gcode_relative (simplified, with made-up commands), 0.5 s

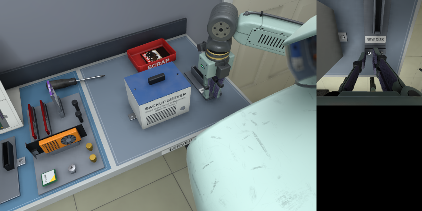R 528 -104 38, 0 0 -100, 0 -100 0, 18. Camera 104 249 611, 60 -24 -77, -42 -91 -4

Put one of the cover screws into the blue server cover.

G91 G1 X-0.1 Y0.0 Z-4.4 A0.2 B0.1 C0.0 S17.6
